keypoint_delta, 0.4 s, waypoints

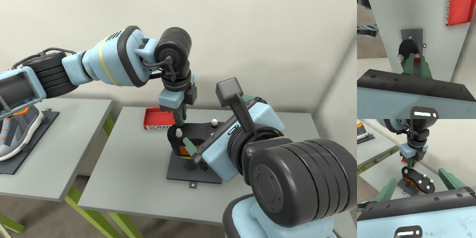R 39 291 268, -28 48 83, 77 -40 50, 110. L -30 421 407, -1 100 1, 41 0 91, 15. Base. Camera 638, -6 72 69, 100 9 0

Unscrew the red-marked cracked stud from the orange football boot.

R501500500 L501500500505500513492500486 B500500500
